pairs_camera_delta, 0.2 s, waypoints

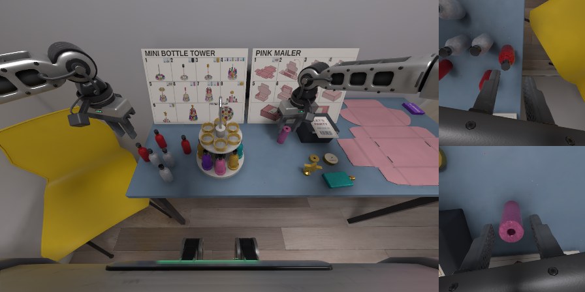R 261 -66 570, 0 61 79, -99 10 -7, 48. L -290 -40 457, 0 60 80, -97 -18 13, 32. Base. Head 0 53. Camera 489, 0 -61 -80

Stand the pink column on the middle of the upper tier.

R: position x=+1 y=+5 z=+7 rotation rx=+0.1 ry=+0.0 rz=+0.0 | L: position x=+0 y=+0 z=+0 | base forward=+0 left=+0 turn_left=+0.0
